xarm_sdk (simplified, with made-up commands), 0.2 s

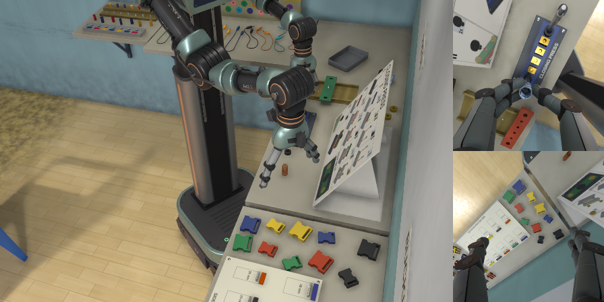R 619 -172 322, 0 0 -100, 0 100 0, 126, tips 0 -75 146, 12 74 147, -12 74 147. L 202 233 125, 12 -4 -99, -53 -85 -3, 10, tips 0 12 145, 12 -14 146, -12 -16 146. Base. Camera 1216 -667 1102, -64 36 -68, 54 84 -8
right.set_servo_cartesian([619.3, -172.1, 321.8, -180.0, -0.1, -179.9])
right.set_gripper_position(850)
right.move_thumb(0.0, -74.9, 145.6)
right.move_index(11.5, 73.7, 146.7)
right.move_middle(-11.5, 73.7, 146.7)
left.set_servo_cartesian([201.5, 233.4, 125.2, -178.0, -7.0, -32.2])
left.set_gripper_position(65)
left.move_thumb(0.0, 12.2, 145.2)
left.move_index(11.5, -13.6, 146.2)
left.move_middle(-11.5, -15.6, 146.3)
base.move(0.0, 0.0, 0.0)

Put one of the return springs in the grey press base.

right.set_servo_cartesian([619.3, -171.1, 322.0, -179.9, -0.1, -179.9])
right.move_index(11.5, 73.6, 146.8)
right.move_middle(-11.5, 73.6, 146.8)
left.set_servo_cartesian([200.5, 234.1, 89.1, -178.2, -6.9, -32.1])
left.set_gripper_position(0)
left.move_thumb(0.0, 1.7, 141.8)
left.move_index(11.5, -7.6, 144.2)
left.move_middle(-11.5, -5.7, 143.6)
